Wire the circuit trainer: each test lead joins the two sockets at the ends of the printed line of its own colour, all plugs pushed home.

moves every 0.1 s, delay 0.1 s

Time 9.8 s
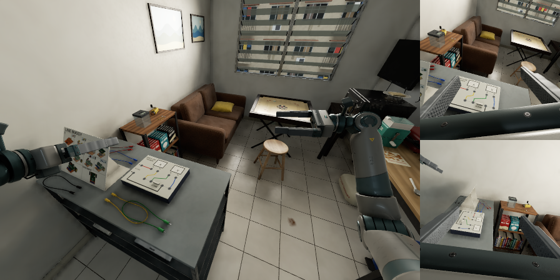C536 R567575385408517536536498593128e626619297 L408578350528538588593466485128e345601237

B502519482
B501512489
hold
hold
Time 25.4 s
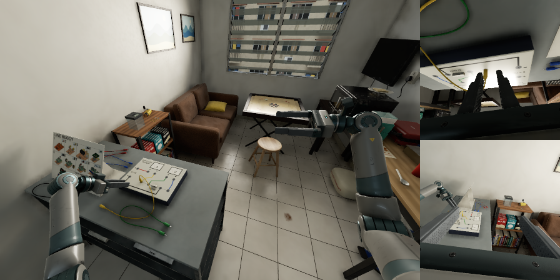C536 R567575384408516536536498593128e625619295 L385667378536573558410512541028e400647269

L485495485490479501500
L485496485491479502500
L485497485491478502500
L485498486492478502500
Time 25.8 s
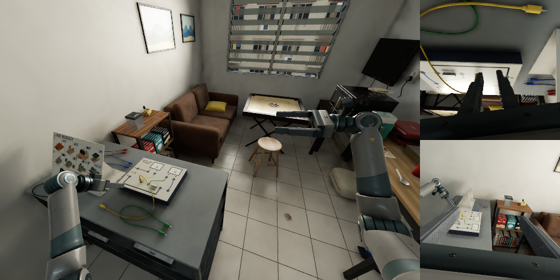C536 R567575384408516536536498593128e625619296 L380666373519581556402513515028e402648268

L485498486493478502500
L484499485494478502500
L484499485494478502500e514503503
L484501485495478502500
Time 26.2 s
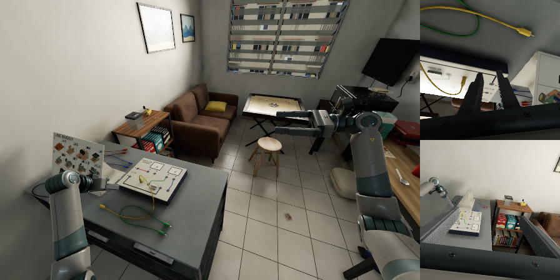C536 R567575384408516536536498593128e625619296 L375665369505585553401512490028e405650267

L485501486496477503500
L484503485496477503500
L484504486497477503500
L484505487498477504500
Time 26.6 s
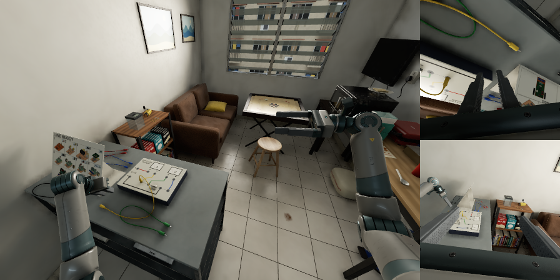C536 R567576384408516536536498593128e624620295 L369667364486587547409507460028e411652268

L484506488499477504500
L485508489500477504500
L485510489500477505500
L486513491501477505500
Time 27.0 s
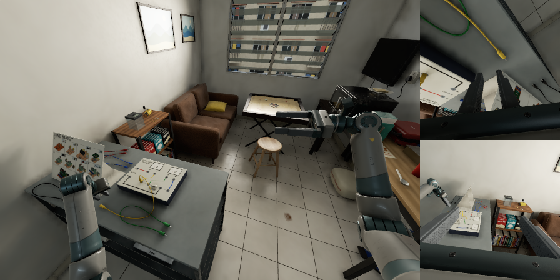C536 R567576384408516536536498593128e624620295 L364669360470587540424503436028e417653267

L487514493502477506500
L489514496503478506500
L490515497503478506500
L492514499503481505500
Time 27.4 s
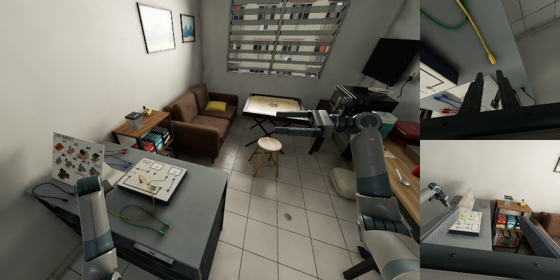C536 R567576384408516536536498593128e624620295 L360675358454583531444500417028e425655268

L494512499503485504500
L497507500502491503500
L498503499
hold
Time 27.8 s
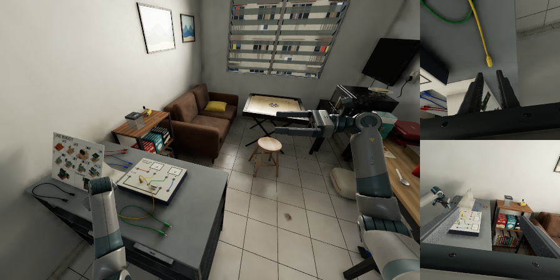C536 R567576384408516536536498593128e624620295 L358678358447581527456501410028e429655269

hold
hold
L496509501500499500500
L492518502500498500500
L491525502500498500500
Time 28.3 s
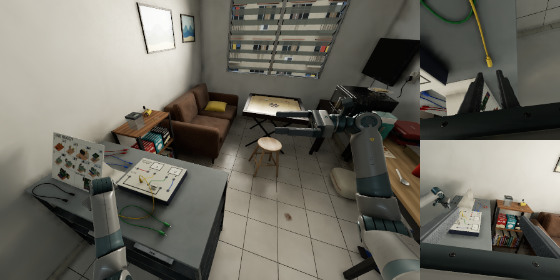C536 R567576384408516536536498593128e624620295 L358679359447580526456501410028e429655269

L492526502500498500500
L495522501500498500500
L497517500
L499511499
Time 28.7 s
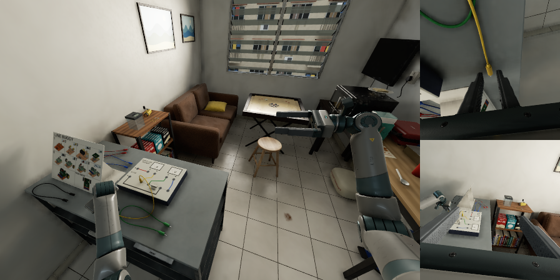C536 R567576384408516536536498593128e624619295 L355688359446581524459500409028e428655269

L499508499
L499504499
L499502499
hold
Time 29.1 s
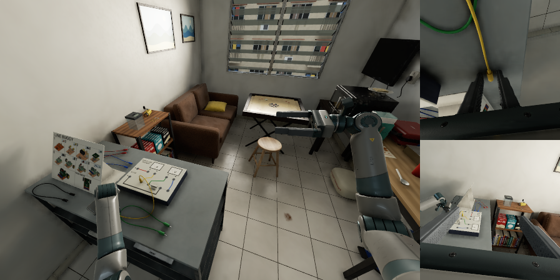C536 R567576384408516536536498593128e624620295 L355691360446580524459500409028e428655269

L500501499500500500472
hold
hold
hold
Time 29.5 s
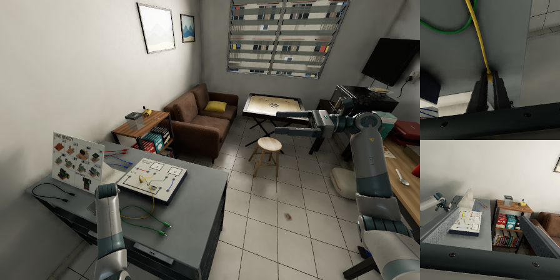C536 R567576384408516536536498593128e624620296 L355691360445580524459500409011e428655269

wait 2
L500496499
L500490500500501500500
L500481500499504501500
L499475500497508502500
L499472499494513504500
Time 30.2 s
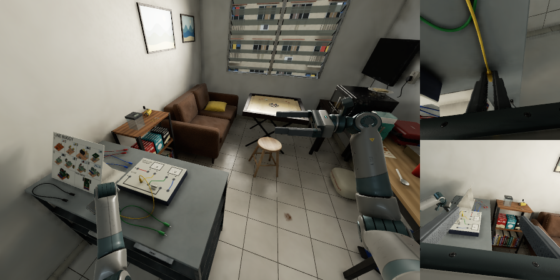C536 R567576384408516536536498593128e624619295 L355687360446580525457499410011e428655269

L499472499492517505500
L499472499490520506500
L499473499490521506500
L499472499490521507500
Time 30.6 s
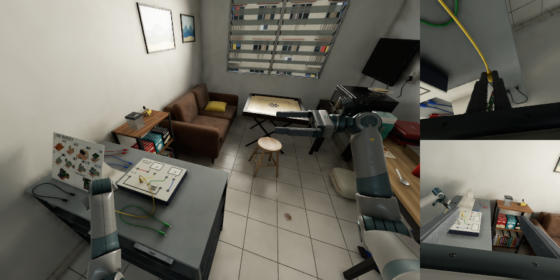C536 R567575384408516536536498593128e624620295 L355679360446579528442489419011e423655268

L500473499490520507500
L500472500490520507500
L500473500491520507500
L502473501491521507500
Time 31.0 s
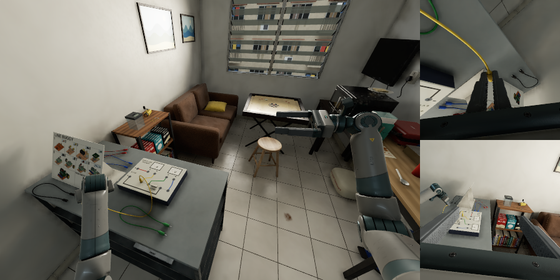C536 R567576384408516536536498593128e624620295 L356668360447578532424473441011e413653266

L504473502491521507500
L505473504491520508500
L507474506491520508500
L509476508491520509500
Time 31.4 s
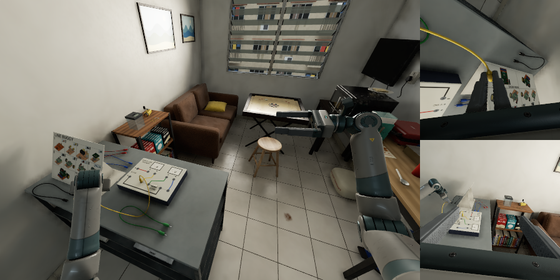C536 R567575384408516536536498593128e625620296 L357659361448577537415460465011e405651265

L512477509491520509500
L514480510491520509500
L515482511491520509500
L517485513491520509500
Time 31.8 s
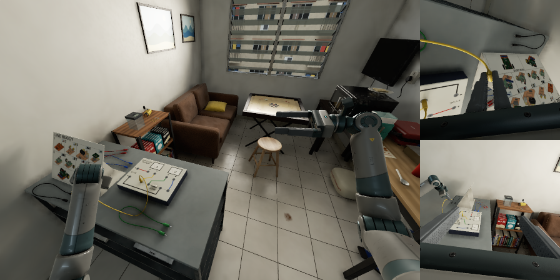C536 R567576384408516536536498593128e625620295 L361652364449576540415449488011e400648267

L518488515491519509500
L520491515491519509500
L520493516491519510500
L520494516492520510500
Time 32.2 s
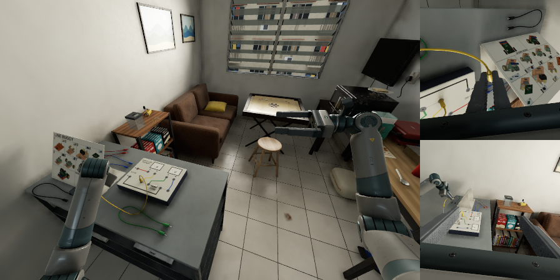C536 R567576384408516536536498593128e625620295 L368647370450575544423438517011e395643270

L520496516492520510500
L520497516492520510500
L521498516492519511500
L521499516492519511500
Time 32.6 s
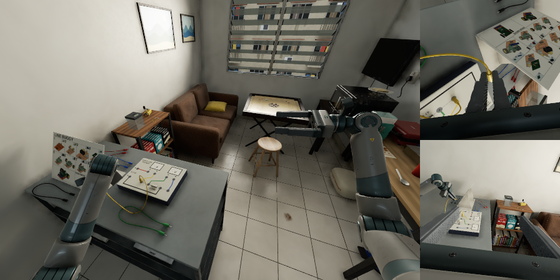C536 R567575384408516536536498593128e625620295 L375646376451573548436433538011e392641272

L521499516492519511500
L521499516492519511500
L521500516492519512500
L521499516492519512500
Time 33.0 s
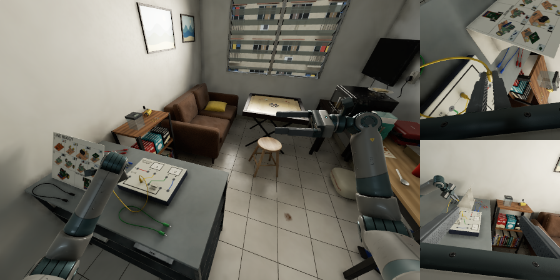C536 R567576384408516536536498593128e625619295 L382646382452572551457430558011e390638276

L520499515492519512500
L520499516492519512500
L520499516492519512500
L521499516493518513500
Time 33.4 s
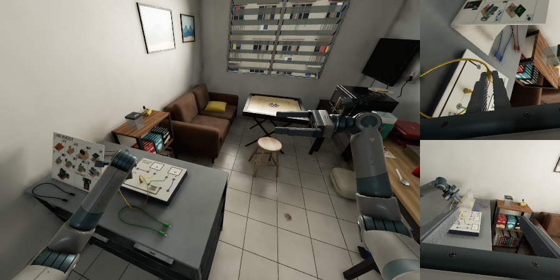C536 R567575384408516536536498593128e625620295 L390646389454570555486433573011e389633281

L521500516493518513500
L521501516493518513500
L520502516492518513500
L520504516493518513500
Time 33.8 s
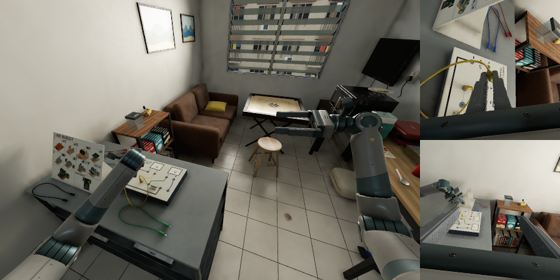C536 R567576384408516536536498593128e625620295 L397646394455568558510439579011e389630284

L520506515493518514500
L519509514493518514500
L519510514493518514500
L517513513493518514500
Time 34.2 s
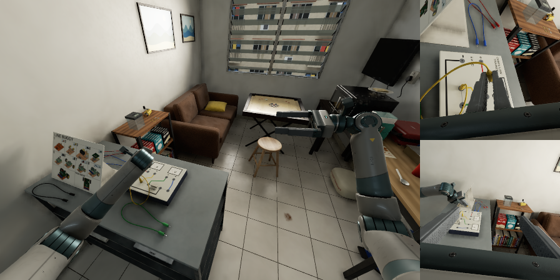C536 R567576384408516536536498593128e625620295 L404649400457566562537450579011e389627289

L516516511493517514500
L513519510493517515500
L511521508493517515500
L508523506494517515500
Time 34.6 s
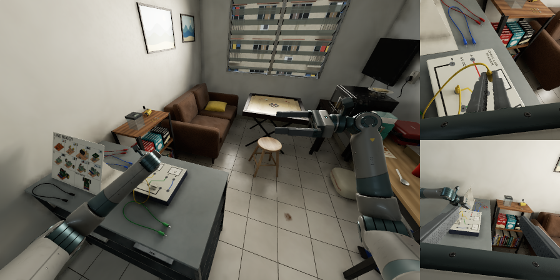C536 R567576384408516536536498593128e624620295 L411655405458563565563468571011e390625292

L506524505494517515500
L504525503494517515500
L503525502494516515500
L502522500495514513500
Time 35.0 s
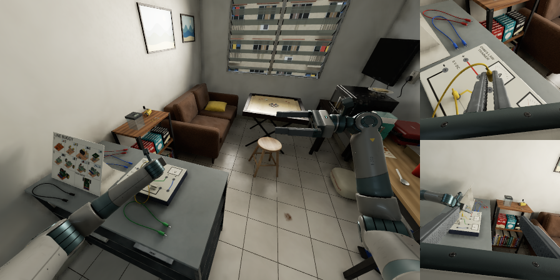C536 R567575384408516536536498593128e625620295 L413664407460561569581487558011e389624291

L501517499496511510500
L500509499497507506500
hold
hold
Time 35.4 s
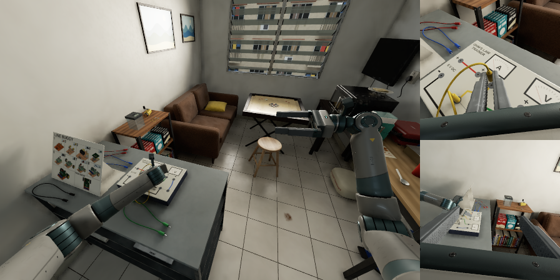C536 R567576384408516536536498593128e625620295 L414670407462560571588499548011e388624291

hold
L499503498
L499507498
L499509498
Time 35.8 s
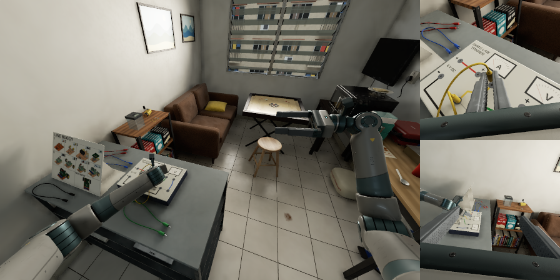C536 R567576384408516536536498593128e624620295 L413671407462560571588500547011e388624291

L500508498
L500507498
L500506499
L499504499
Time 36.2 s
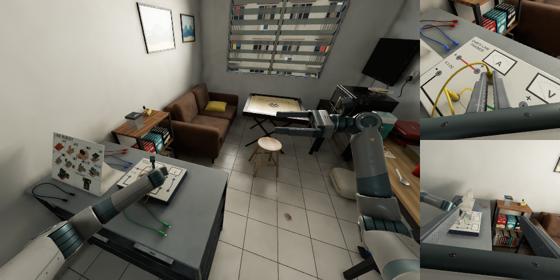C536 R567576384408516536536498593128e625620295 L413673407462560571588500547011e389625291

hold
hold
L500504498
L500507498
L500510498
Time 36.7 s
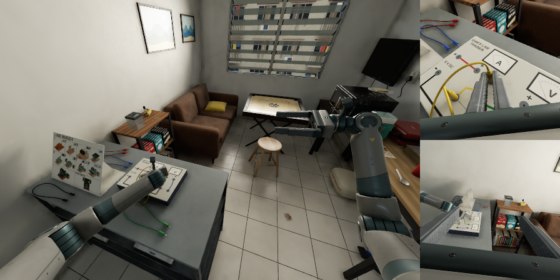C536 R567576384408516536536498593128e624620295 L413674407462559571588500547011e389625290

L500511498
L500513497
L499514497
hold
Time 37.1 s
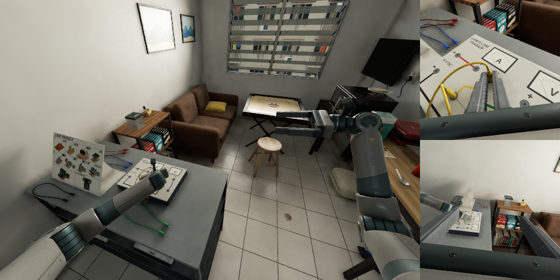C536 R567575384408516536536498593128e624620296 L413677408462559571588500547011e390626290

L499512497
hold
hold
L500506498499500499500
L500501498500500500513
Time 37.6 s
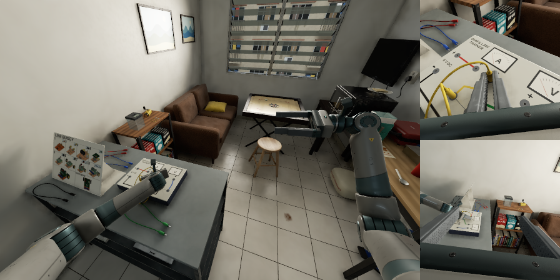C536 R566576385408516536536498593128e624620296 L413677408462558572588499547011e390627291

L500500498
hold
hold
hold
